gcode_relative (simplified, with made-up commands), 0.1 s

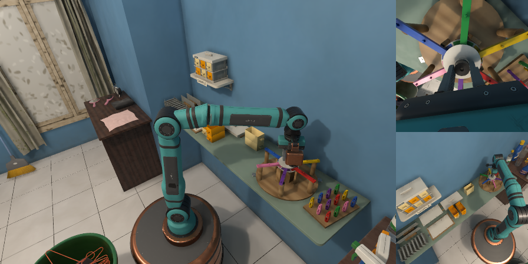R 653 89 982, 0 0 -100, 100 -3 0, 31. Base. Camera 455 -783 1718, -22 81 -55, 98 19 -11

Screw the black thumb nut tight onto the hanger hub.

G91 G1 X0.3 Y-0.1 Z-0.3 A0.0 B0.0 C0.0 S40.7
